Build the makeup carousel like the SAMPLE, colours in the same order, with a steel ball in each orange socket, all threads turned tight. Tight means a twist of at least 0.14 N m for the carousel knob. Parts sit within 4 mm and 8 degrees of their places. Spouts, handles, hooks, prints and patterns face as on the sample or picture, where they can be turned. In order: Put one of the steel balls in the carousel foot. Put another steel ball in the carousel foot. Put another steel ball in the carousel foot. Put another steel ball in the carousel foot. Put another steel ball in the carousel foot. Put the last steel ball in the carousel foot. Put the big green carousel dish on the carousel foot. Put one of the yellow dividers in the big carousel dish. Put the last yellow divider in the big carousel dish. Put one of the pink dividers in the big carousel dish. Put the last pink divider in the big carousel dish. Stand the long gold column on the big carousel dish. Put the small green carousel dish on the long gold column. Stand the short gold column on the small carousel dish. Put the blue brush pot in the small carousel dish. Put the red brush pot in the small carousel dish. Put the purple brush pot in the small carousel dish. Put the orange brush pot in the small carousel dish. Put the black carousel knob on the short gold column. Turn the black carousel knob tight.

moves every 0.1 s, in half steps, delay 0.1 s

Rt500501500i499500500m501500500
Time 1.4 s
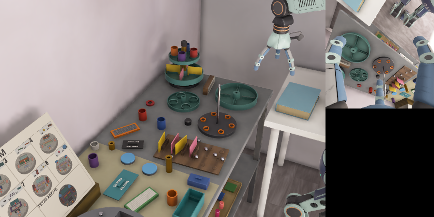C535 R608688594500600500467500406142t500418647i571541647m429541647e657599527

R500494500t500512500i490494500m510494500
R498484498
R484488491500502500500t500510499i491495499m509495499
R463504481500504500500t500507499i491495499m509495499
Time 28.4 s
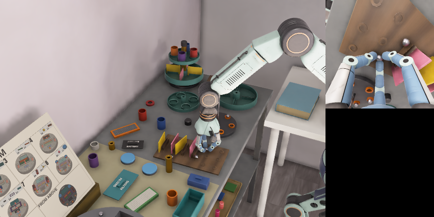C535 R534746535500600500406500534012t500485647i512507648m489506648e602629533

Rt500507496i490494493m510494493
hold
Ri491495495m509496495
R500498500
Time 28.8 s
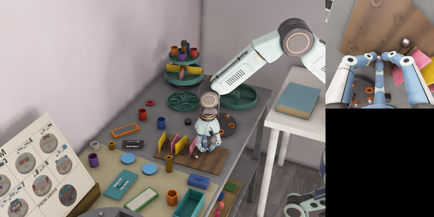C535 R534746535500600500406500534011t500485646i512506646m489505646e602629532

R500486500
R502472502
R512452508
R525436519
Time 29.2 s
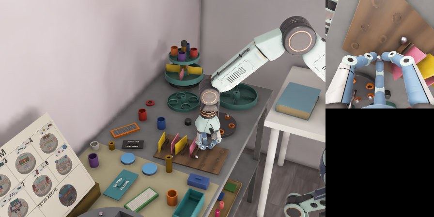C535 R535742535500600500406500534011t500485646i512506646m490506646e603627532

R545442537
R564460552
R574478558
R579492561502500498500
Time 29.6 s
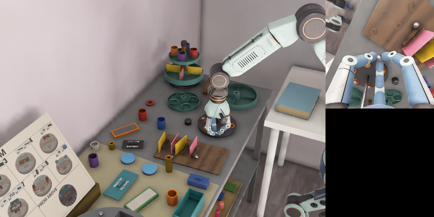C535 R546731544499600500406499534011t500485646i512506646m490506646e614618535

R580500567
R574502568
R559502567
R541506565
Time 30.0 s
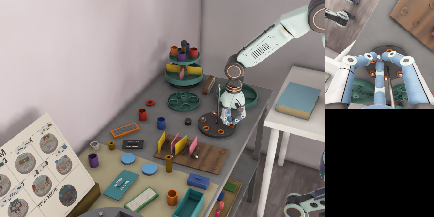C535 R562731559500600500406500534011t500485646i512506646m490506646e624612539

R516518554
R497528542
R493530526
R498524509
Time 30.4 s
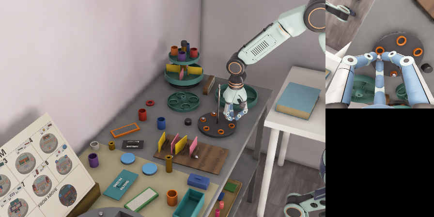C535 R565735570500600500406500534011t500485646i512506646m490506646e623613543

R500512502
hold
R500500500
hold
Ri492495496m508495496
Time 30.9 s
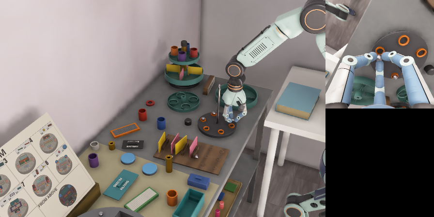C535 R565738571500600500406500534011t500485646i512506646m490506646e621615545

R500506500
R500512498
R498518498
R498522500
R500518500
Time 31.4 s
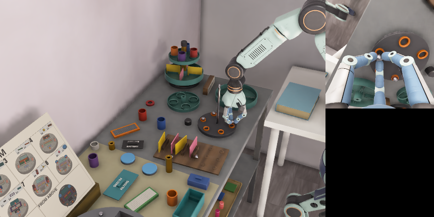C535 R564740570500600500406500534011t500485646i512506646m490506646e620616545

R500512500
R500506500
hold
hold
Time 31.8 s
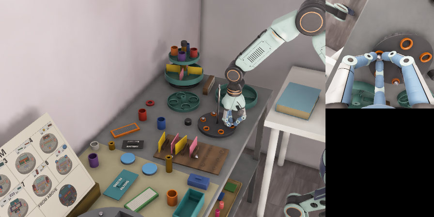C535 R564743570500600500406500534011t500485646i512506646m490506646e618617546

R500498500t500505498i494496497m506496497
R500496500t500502499i498499499m502499499
R500496500t500499500i501501500m499501500
R500494500t500497500i503502500m497502500
R500482500t500495500i504502500m496502500
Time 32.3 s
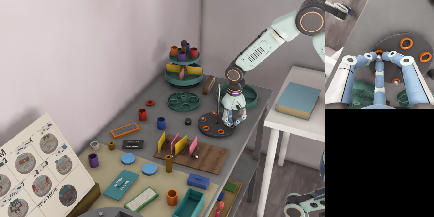C535 R564743570500600500406500534013t500484646i513507647m489506647e619617546

R500468498t500494500i505503500m493504500
R499452486500498500500t500497500
R494444471500496500500
R481462449500496500500
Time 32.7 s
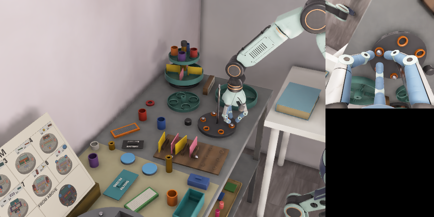C535 R564736569500600500406500533025t500478646i517510646m483509646e622614544

R463484432500496500500
R440496429500494500500
R421500437498494500500
R408502444498494500500
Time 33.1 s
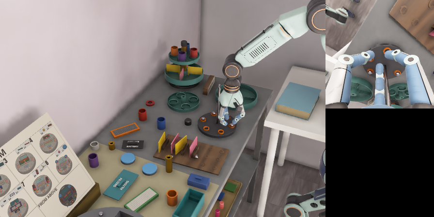C535 R557730556500600501404500530027t500479646i518510647m481511647e622613538

R403500449498494500500
R404500451500494500500
R404500451500494502500
R404502451498494502500
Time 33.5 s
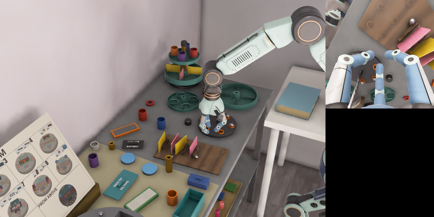C535 R536730544501600500403500525027t500479646i518510647m481511647e609622535

R406502453498494500500
R404500453500494502500
R406500453500494502500
R415502457500494502500
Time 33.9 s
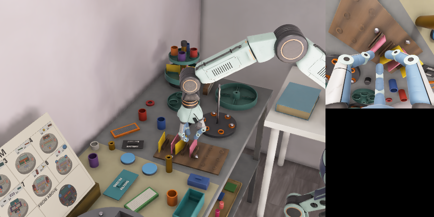C535 R516730533501600500402500521027t500479646i518510647m481511647e596635531

R429504464
R452508478498498502500
R475510487498498502500
R489506496
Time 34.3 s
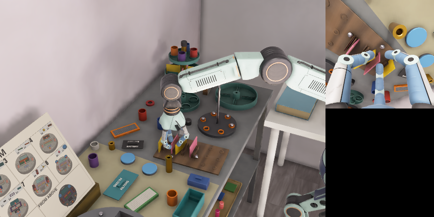C535 R501731525500600500402500518027t500479646i518510647m481511647e586652526

hold
hold
R500500500
hold
R500506500
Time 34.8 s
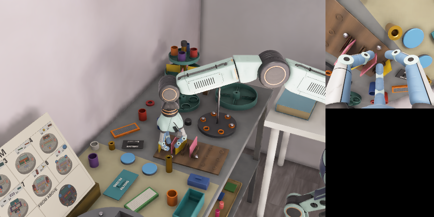C535 R499732524500600500402500517027t500479646i518510647m481511647e585654526

R500512500
R502522500
R502532502
R502540502
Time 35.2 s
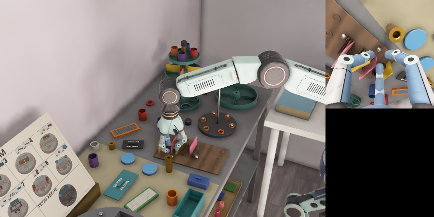C535 R500736524500600500402500517027t500479646i518510647m481511647e585654526

R500542500
R500538500
R500530500
R500520500
